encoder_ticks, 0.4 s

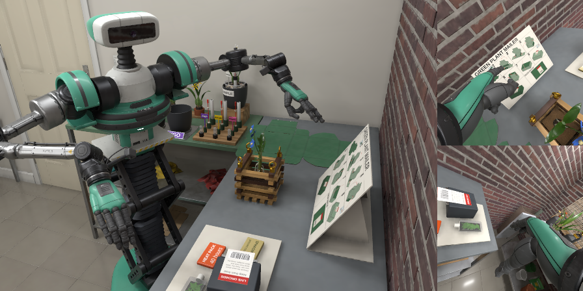R joints 58 79 -58 121 42 -60 60, 513 -317 1054, 22 -3 -98, 97 -14 22, 96, tips 15 -12 123, 21 106 124, 4 106 125, -13 107 122, -28 104 102. L joints 49 91 -35 113 80 -64 40, 473 385 1138, 5 -18 -98, -98 -20 -1, 57, tips 39 -76 98, 26 -141 100, 4 -154 102, -9 -27 79, -23 -33 98. Torso joints 332. Base. Camera 1225 -579 1650, -69 57 -45, 65 76 -4
2703,2943,1384,3425,2525,1362,2728,96,15,-12,123,21,106,124,4,106,125,-13,107,122,-28,104,102,2609,3079,1647,3334,2962,1319,2507,57,39,-76,98,26,-141,100,4,-154,102,-9,-27,79,-23,-33,98,332,0,0,2048

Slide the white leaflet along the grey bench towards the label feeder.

2704,2942,1384,3425,2525,1360,2728,96,15,-12,123,21,106,124,4,106,125,-13,107,122,-28,104,102,2585,3211,1487,3231,3134,1550,2379,58,46,-75,96,27,-146,94,4,-154,102,-9,-30,71,-16,-33,94,332,0,0,2048
